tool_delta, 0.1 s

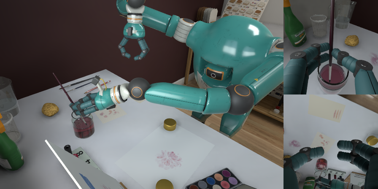R -34 325 783, -6 99 -12, 92 0 -39, 22, tips 0 -20 130, 12 19 130, -12 19 131. L -221 405 549, -93 36 10, 11 2 99, 2, tips 0 10 145, 12 -9 147, -12 -9 146. Base. Camera 536, 1 54 84, 100 -1 0

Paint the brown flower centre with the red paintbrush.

R501499500500500500501t500500500i500500500m500500500 L525512501500500500498t500486494i500511495m500511495 B500500500
